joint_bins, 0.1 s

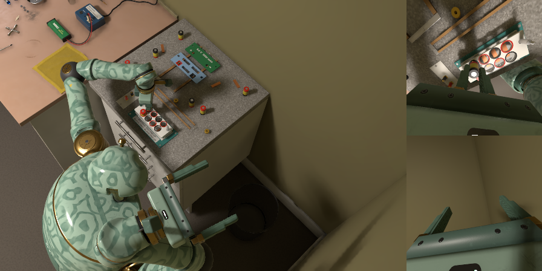R joints 170 10 -16 69 99 -164 -90, 349 -234 745, 99 3 10, 3 -100 -2, 110. L joints 120 89 -80 129 -126 132 -35, 407 393 79, 1 0 -100, -47 -89 0, 22. Torso joints 123. Base. Camera 187 -447 1508, 22 39 -89, 90 -43 4

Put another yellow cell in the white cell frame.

128 128 128 128 128 128 128 255 127 128 127 128 128 126 129 37 128 128 128 128
